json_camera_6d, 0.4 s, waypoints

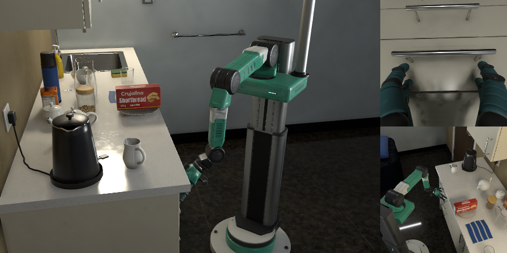R -79 276 1712, -73 67 12, 22 40 -89, 126, tips 18 -74 146, 18 74 147, -18 74 146, -18 -75 146. Camera 1654, 1 -91 -41
{"arm": {"position": [-0.079, 0.276, 1.712], "rotation": [0.645, 0.624, 0.441, 0.220, 0.401, -0.889], "gripper": 0.126, "thumb": [0.018, -0.074, 0.146], "index": [0.018, 0.074, 0.147], "middle": [-0.018, 0.074, 0.146], "ring": [-0.018, -0.075, 0.146]}}

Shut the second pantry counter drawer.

{"arm": {"position": [-0.020, 0.253, 1.716], "rotation": [0.647, 0.623, 0.441, 0.221, 0.400, -0.890], "gripper": 0.126, "thumb": [0.018, -0.075, 0.147], "index": [0.018, 0.075, 0.147], "middle": [-0.018, 0.074, 0.147], "ring": [-0.018, -0.074, 0.147]}}
